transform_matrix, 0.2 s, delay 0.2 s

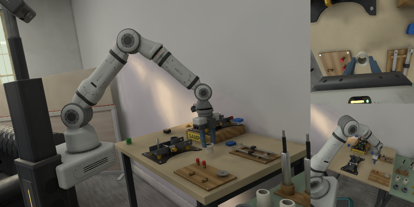R 358 -481 79, 0 0 -100, 92 -40 0, 41. Base. Camera -552 -961 417, 77 63 -13, 61 -78 -14
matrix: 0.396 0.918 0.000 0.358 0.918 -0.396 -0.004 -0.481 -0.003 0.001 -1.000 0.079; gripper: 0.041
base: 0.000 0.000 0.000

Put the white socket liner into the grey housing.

matrix: 0.396 0.918 0.001 0.385 0.918 -0.396 -0.001 -0.381 -0.001 0.001 -1.000 0.109; gripper: 0.031
